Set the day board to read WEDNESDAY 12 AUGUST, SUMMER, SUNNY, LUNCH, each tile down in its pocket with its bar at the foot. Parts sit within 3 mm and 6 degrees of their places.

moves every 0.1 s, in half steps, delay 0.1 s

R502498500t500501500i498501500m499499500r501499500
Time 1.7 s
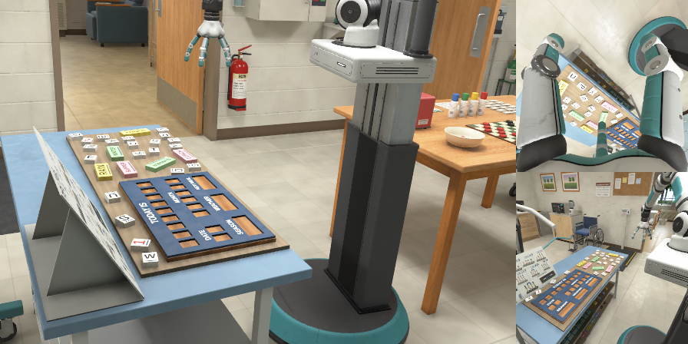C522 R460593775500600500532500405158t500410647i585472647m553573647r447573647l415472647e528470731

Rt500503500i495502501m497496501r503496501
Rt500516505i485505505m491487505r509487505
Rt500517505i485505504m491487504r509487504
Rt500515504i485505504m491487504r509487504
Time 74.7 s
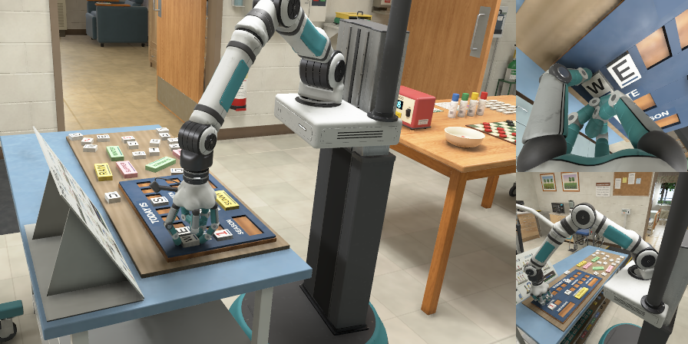C522 R470658540499600500589501546040t500460648i480507593m513518647r488517646l513504622e512525602

Rt500488500m503504501r497504501
Rt500486500m503505502r500502501
Rt500494501m502505502
Rt500503501m500503502r502501501
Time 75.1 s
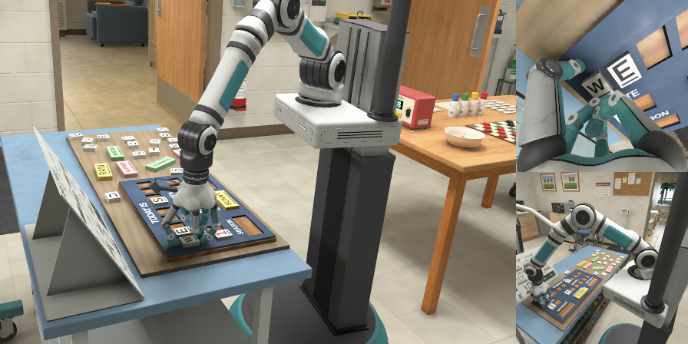C522 R470658540500600500589500546054t500445647i480507593m515520647r485520647l513504622e512525602

Rt500507501m499502501r503500501
Rm498500501
Rt500504500
Rt500503500m498499501
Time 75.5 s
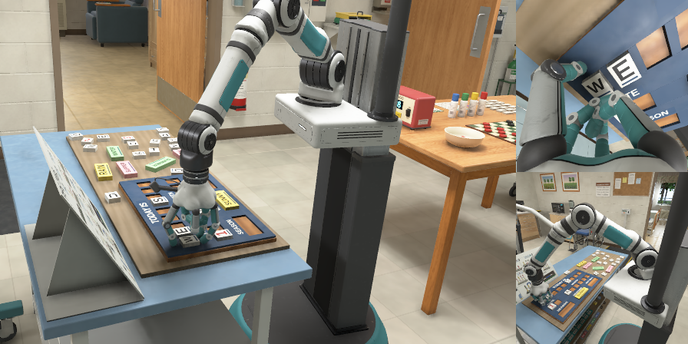C522 R470658540500600500589500546049t500451649i480507593m514521648r487519648l513504622e512525602

Rt500501500m501500500r498501499
Rr496502500
R500500502t500499500m503501499r498501499
R500490502t500498500m503500499
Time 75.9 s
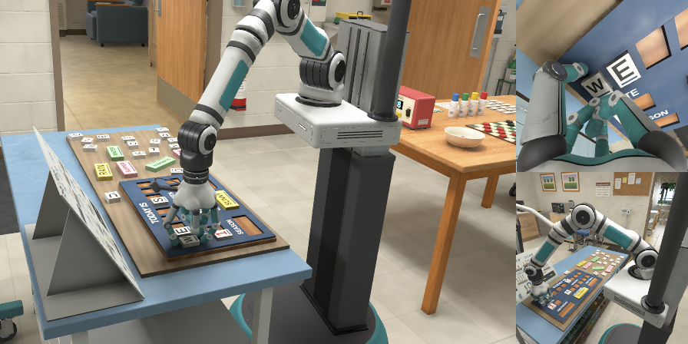C522 R470658541500600500589500546049t500453648i480507593m514520648r485520647l513504622e511525602

R498478506498502500500t500497500r501499500
R483466519498514500500t500499499m500501500r500500501
R464464538500526500500t500501499r499501500
R439476559500544500500t500502499
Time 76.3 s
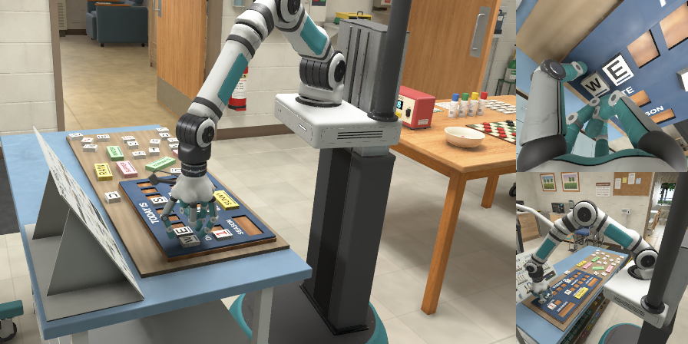C522 R467653543500600500592500540051t500451648i480507593m516521647r486520648l513504622e512522605

R420490576500556500500
R411498587500564500500
R409498589500566500500
R409496589500566500500m500500499
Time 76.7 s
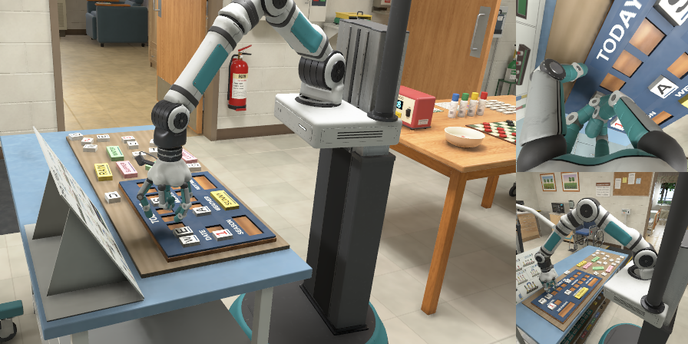C522 R450651559500600500600500499051t500452647i480507593m515521647r485521647l513504622e504520612

R409496591500566500500
R409498591500566500500
R409500589502566500500
R412498585502562500500
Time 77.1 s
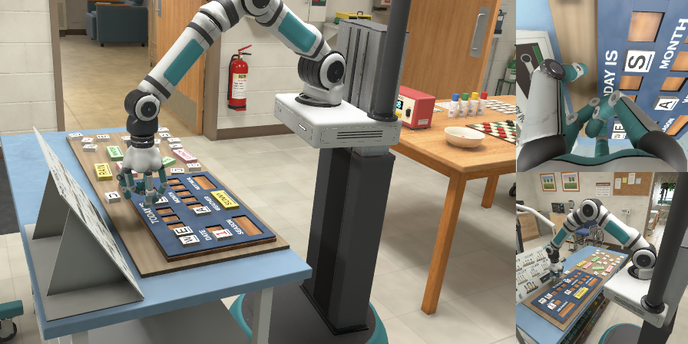C522 R430651578501600499588499452051t500452647i480507593m515521646r485521647l513504622e495521622

R416498579500558502500
R430502570500552502500
R441506559500542502500
R458516544502530500500
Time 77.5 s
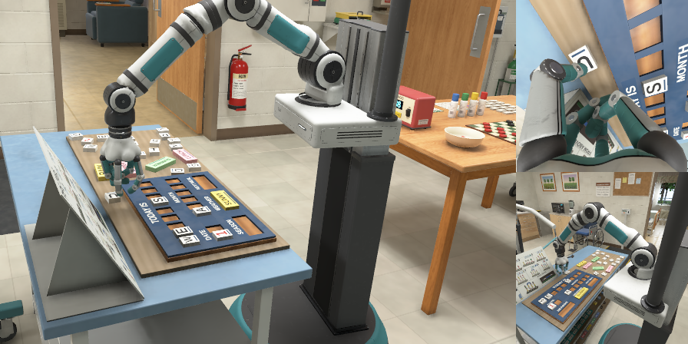C522 R412652595500600500558499419051t500452647i480507593m515521646r485521647l513504622e485527631

R472520530502520500500
R485516515500512502500
R492506508
R500502504500502500500
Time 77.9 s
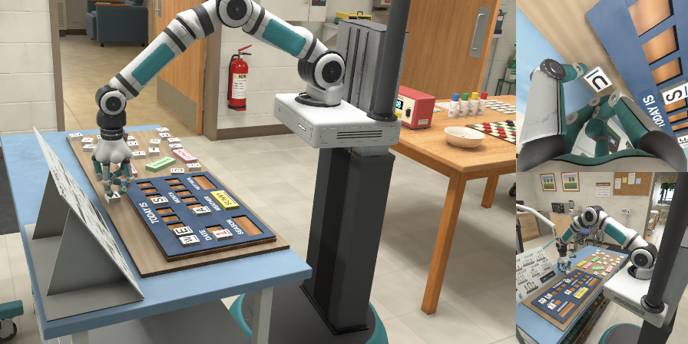C522 R408655599500600500549500413051t500452647i480507593m515521646r485521647l513504622e482531632

hold
hold
R500498502
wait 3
R502510502
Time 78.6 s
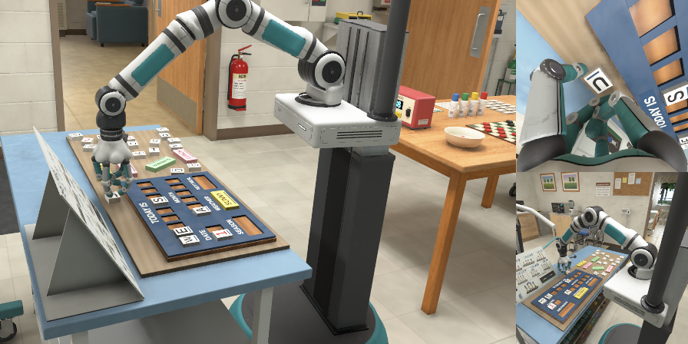C522 R408656599500600500549500413051t500452647i480507593m515521646r485521647l513504622e482531632

R502520502
R502524502
R500520502
R500512502
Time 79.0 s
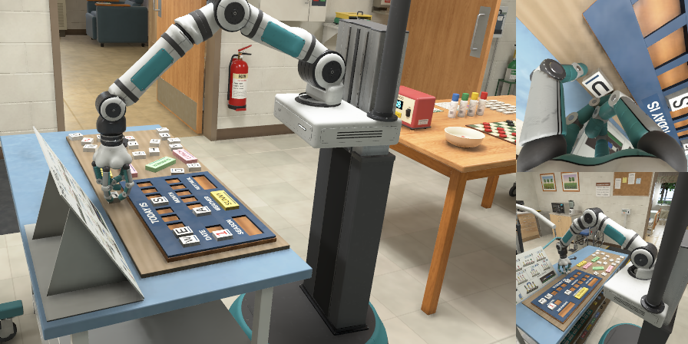C522 R408660599500600500549500413051t500452647i480507593m515521646r485521647l513504622e481533632

hold
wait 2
Rt500511499m497497500r502497500
hold
Rm498497500r502497500
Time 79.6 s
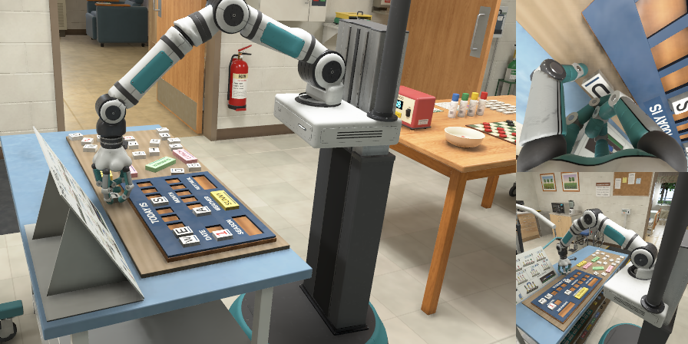C522 R408661599500600500549500413048t500455647i480507593m515521646r485521647l513504622e480535632

Rt500503500m498496500r503496500
Rt500502500m498496500r503496499
Rt500504499r503496499
Rt500506499m498496500r503495499
Rt500508498r502495499
Rt500510497m498495499r502494498
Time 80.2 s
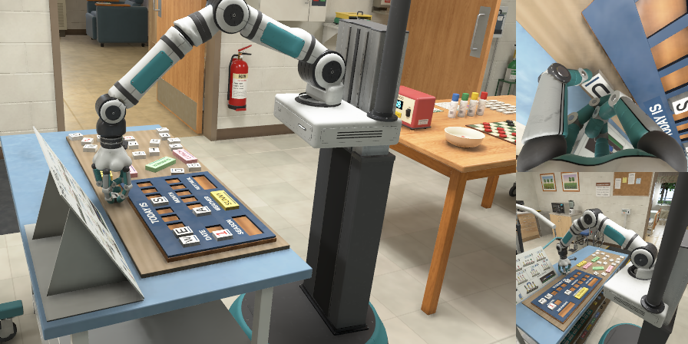C522 R408661599500600500549500413037t500463647i480507593m512517648r488517648l513504622e480534632

Rt500511496m497494498r503492496
Rm496492496r503491496
hold
R502498502
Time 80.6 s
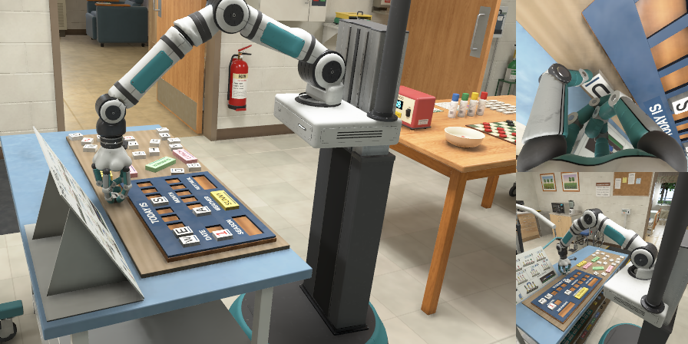C522 R408661599500600500549500413035t500463647i480507593m511517648r488517648l513504622e480534632

R502488502
R506474502500504502500
R522452499500518502500
R544440496500534502500
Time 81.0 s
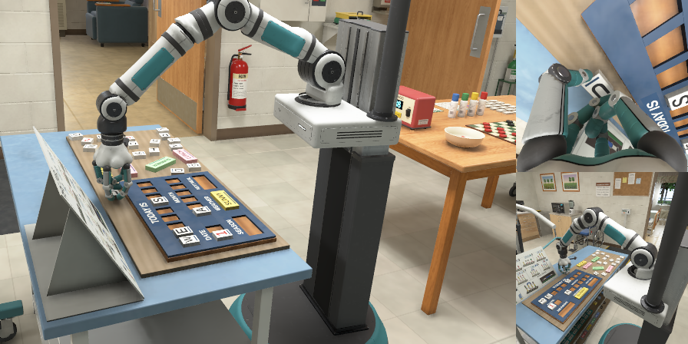C522 R409656599500600500544500410035t500463647i480507593m511517648r488516648l513504622e483530632

R568450492500554504500
R588472489500570504500
R597488485500578506500
R597496485500580506500
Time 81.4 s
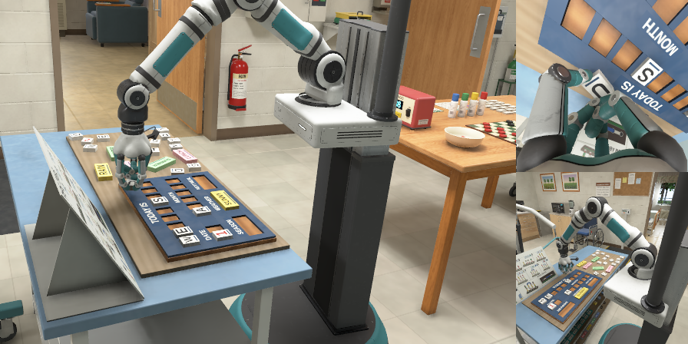C522 R424649597497600501506501400035t500463647i480507593m511517648r488516648l513504622e491519632

R595498487498578506500
R596498489496578506500
R593498487496578506500
R591498487496576506500
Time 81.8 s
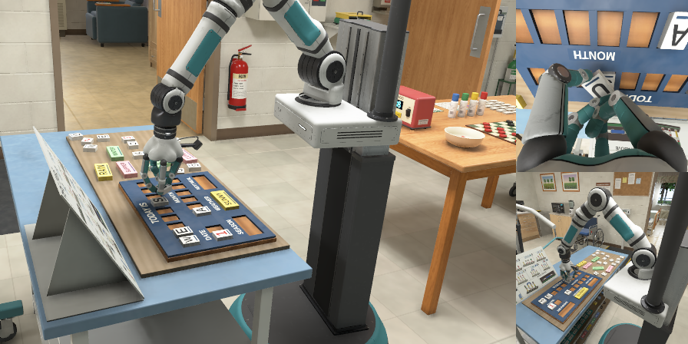C522 R446649593492600503444498417035t500463647i480507593m511517648r488516648l513504622e504508629

R582498490496568504500
R570498492496558504500
R552506493496544504500
R538514496498530502500
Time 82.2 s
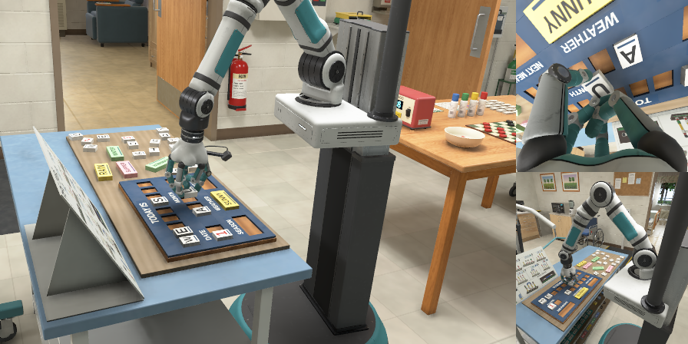C522 R460649590490599505417494445035t500463647i480507593m511517648r488516648l513504622e510504627

R522514499498516500500
R510508501498508500500
hold
R502500502
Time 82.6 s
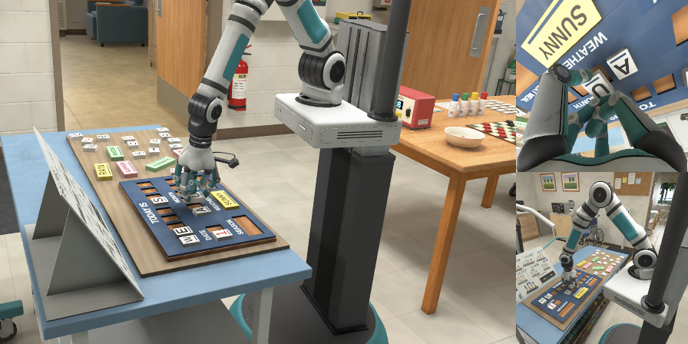C522 R464652590490599505411493455035t500463647i480507593m511517648r488516648l513504622e512505626

hold
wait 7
R498510504
R498518504
R498518504
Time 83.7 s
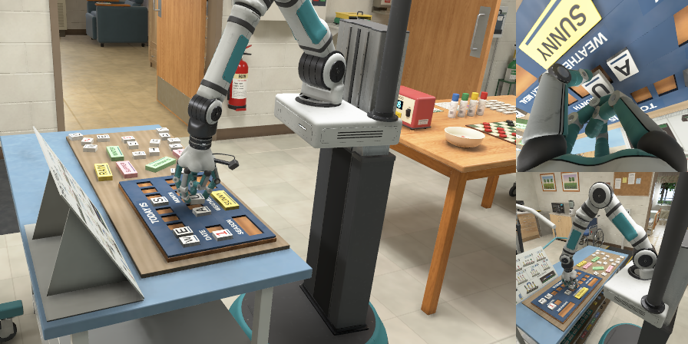C522 R464655590490599505411493455035t500463647i480507593m511517648r488516648l513504622e510506625

R500512502
R504506502
R506502500498498500500
R502500502496498494500
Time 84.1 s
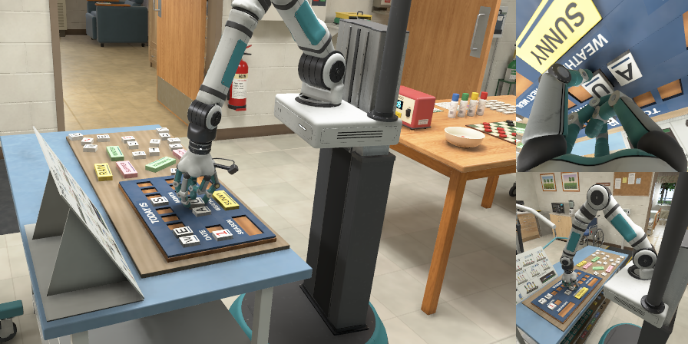C522 R464657590490599504411493454035t500463647i480507593m511517648r488516648l513504622e509507624

R498502504493500486500
R496504504495500484500
R498504502495500488500
R498502502498500494500
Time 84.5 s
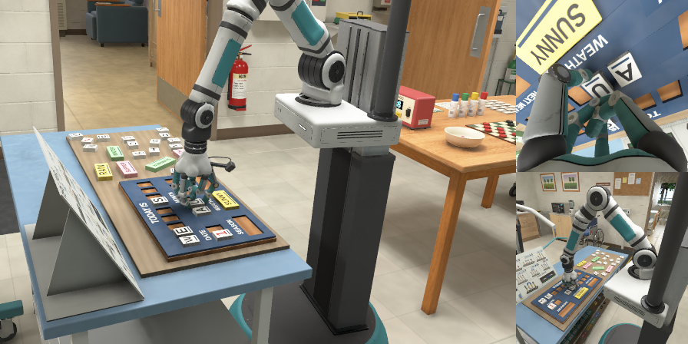C522 R464658590498600501411499454035t500463647i480507593m511517648r488516648l513504622e507508625

R500500502t500501500m500498499r501498498
Rm500497498r502498498
Rt500503499r502497498
Rt500505498m500495498r503496497
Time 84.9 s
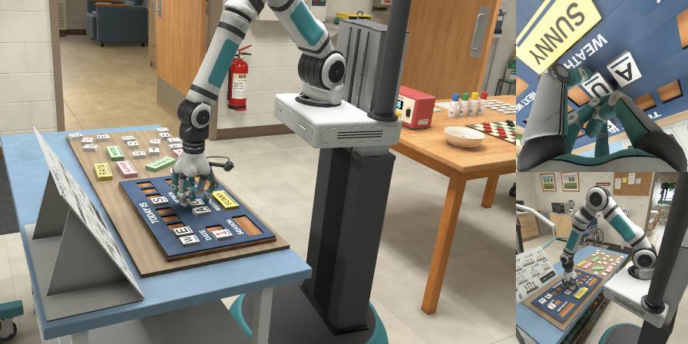C522 R464658590500600500411500454036t500461647i480507593m511516647r489516647l513504622e506509625

Rt500508497m500494497r503494497
Rt500492499m504502500r497503500
Rt500492499r497503500
Rt500491499m503503500r497503500
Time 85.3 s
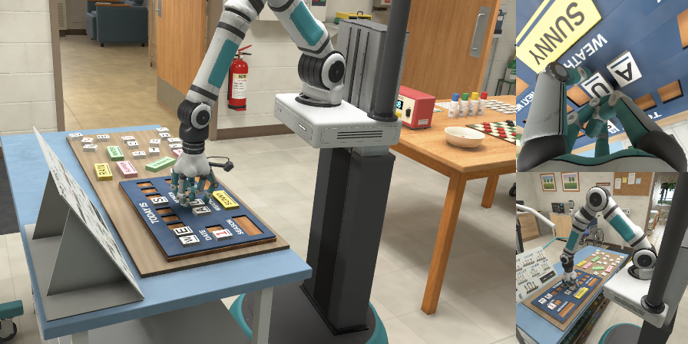C522 R464658590500600500411500454042t500456646i480507593m514517646r488517646l513504622e506509625

Rt500492500m502504499r497504500
Rt500496501m501505500r498503501
Rt500500501
Rt500503500m500502501r499501500
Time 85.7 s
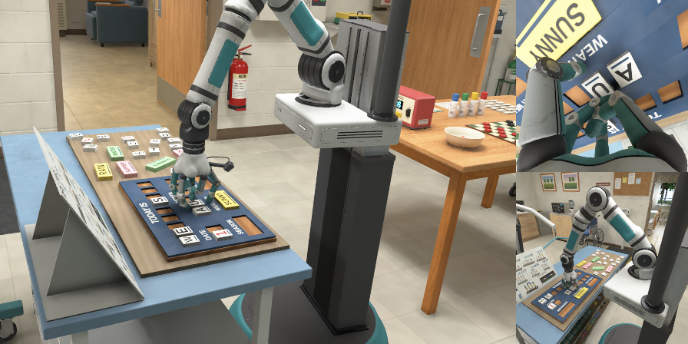C522 R464658590500600500411500454052t500451647i480507593m515522646r485521647l513504622e506509625

Rr499501500
Rt500501500m500499500r499501500
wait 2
R502488504
R500476508
R496466530t500501500
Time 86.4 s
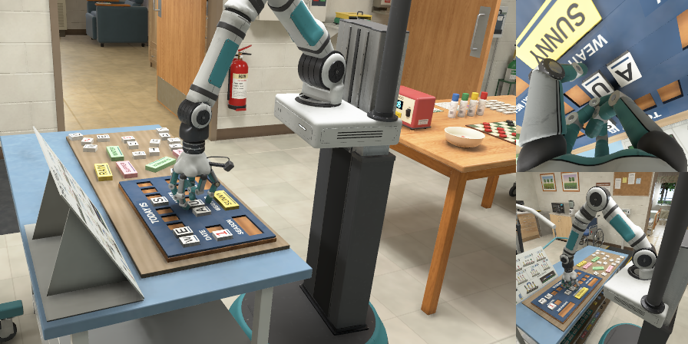C522 R464657590500600500411500454051t500452647i480507593m515521647r484522647l513504622e506509625

R489466557
R483476591500498500500
R478490615500496500500
R477498627500496500500
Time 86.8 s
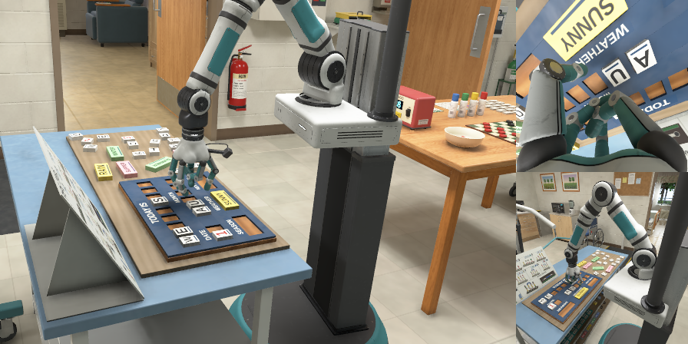C522 R461651601500600500411500453051t500453647i480507593m515521647r484522647l513504622e508503633

R477498631500496500500
R477498631
R477500633502496500500
R475500632502496500500
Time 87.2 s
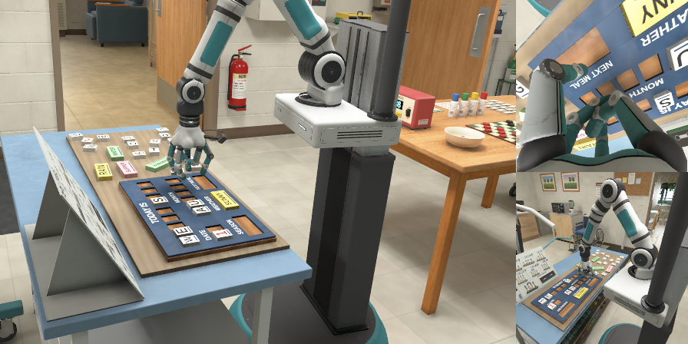C522 R456651628500600499413500451051t500453647i480507593m515521647r484522647l513504622e505500647

R475498632502496500500
R475498632502496500500
R475498632
R477498627502496502500
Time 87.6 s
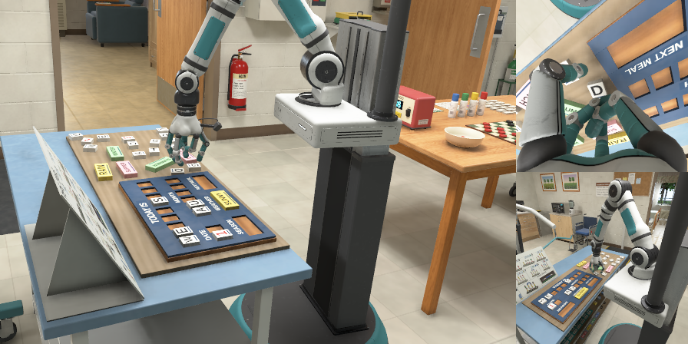C522 R451651656500600499414500448051t500453647i480507593m515521647r484522647l513504622e502500661

R479500621
R480504607502498500500
R483508589502498500500
R487514565
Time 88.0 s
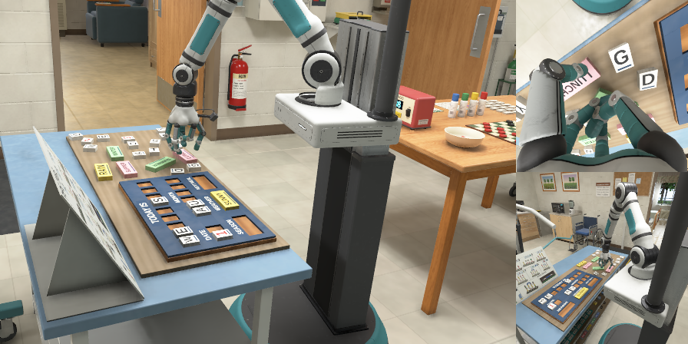C522 R446651681500600499415500447051t500453647i480507593m515521647r484522647l513504622e500502673

R492520544502498500500
R497518524
R501510510
hold
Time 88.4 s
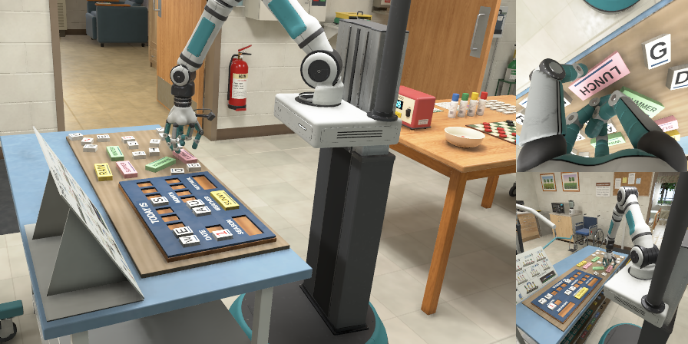C522 R444655692500600500416500446051t500453647i480507593m515521647r484522647l513504622e496506679

hold
hold
R500500502
hold
hold
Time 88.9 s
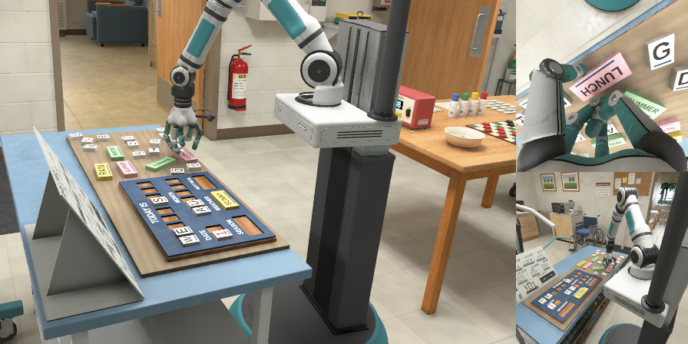C522 R444656692500600500416500446051t500453647i480507593m515521647r484522647l513504622e496507679

R502498500
hold
hold
R502498500
R502498498
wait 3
R504510498
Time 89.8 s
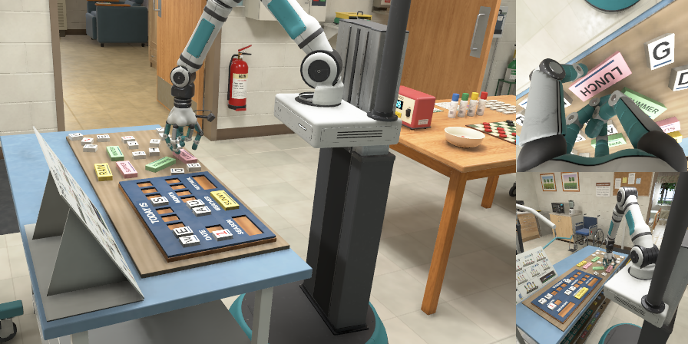C522 R444656692500600500416500446051t500453647i480507593m515521647r484522647l513504622e496506679

R504522498
R502526498
R500520500
R502512500
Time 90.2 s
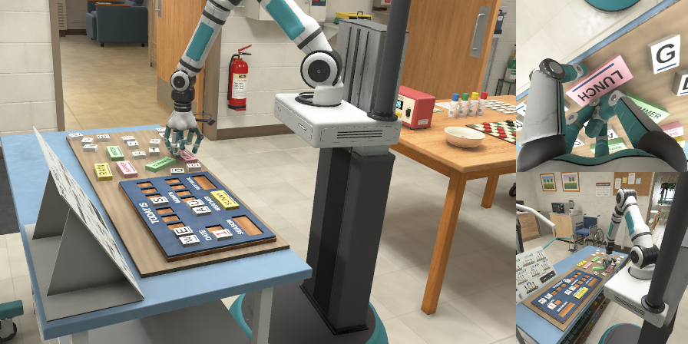C522 R444660692500600500416501446051t500453647i480507593m515521647r484522647l513504622e494509679

hold
hold
hold
Rt500510500m498497500r502497500
hold
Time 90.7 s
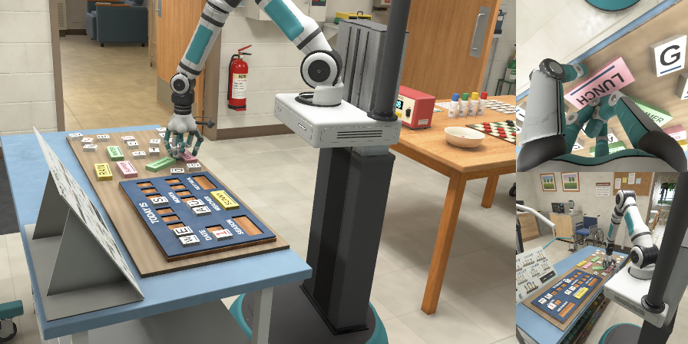C522 R444661692500600500416500446051t500453647i480507593m515521647r484522647l513504622e493510679

Rt500508500m498497500r502497500
Rt500504500m498497500r502497500
Rm498497500r503496500
Rt500504499m498496500
Rt500506498
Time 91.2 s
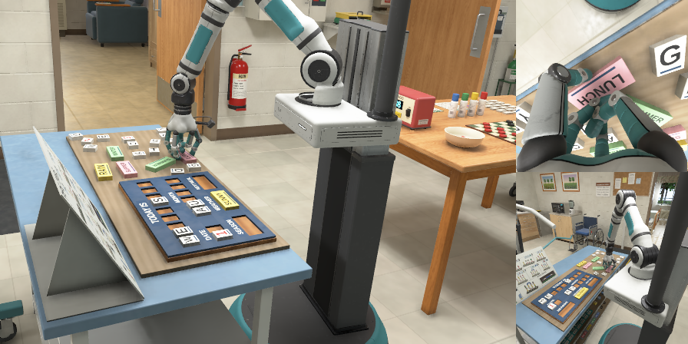C522 R444661692500600500416500446038t500462647i480507593m513518647r487518647l513504622e493510679

Rt500508496m498496500r502496499
Rm497495499r502495499
Rt500508496m497494498r502494498
Rt500509497m496492496r503492497
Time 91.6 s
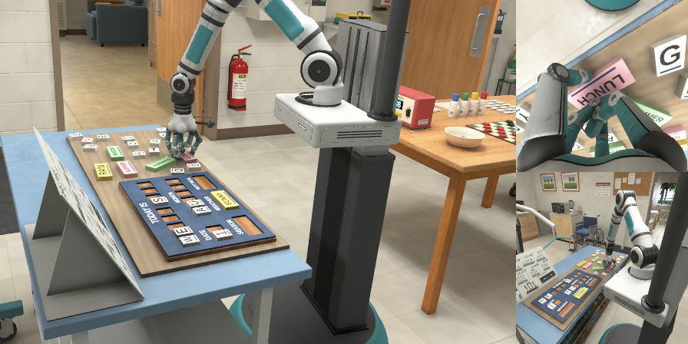C522 R444661692500600500416500446036t500464645i480507593m512517649r488518648l513504622e493510679

hold
R502498502
R502488500
R504476496
